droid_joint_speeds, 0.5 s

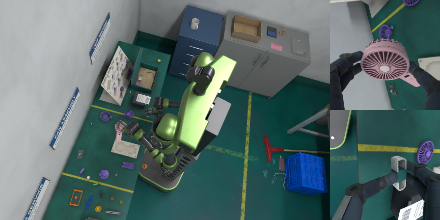R joints -20 -28 108 -2 -92 -7, 297 -142 862, 42 20 -88, 79 40 47, 12, tips 0 11 132, 12 41 148, -12 41 149. L joints -15 -25 128 0 -95 0, 407 134 1023, 72 -19 -67, -65 18 -74, 74, tips 0 47 145, 12 -44 147, -12 -45 147. Torso joints 798. Base. Camera 32 657 2666, 9 -44 -89, -88 -46 14

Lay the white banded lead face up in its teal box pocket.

[0.12, -0.13, 0.30, 0.06, 0.31, 0.17, 1.00, 0.000, 0.000, 0.000, 0.000, 0.000, 0.000, 0.000, 0.000, 0.000, 0.00, 0.00, 0.00, 0.00, 0.00, 0.00, 0.53, 0.000, 0.000, 0.000, 0.000, 0.000, 0.000, 0.000, 0.000, 0.000, 0.000, 0.000, 0.000, 0.000]
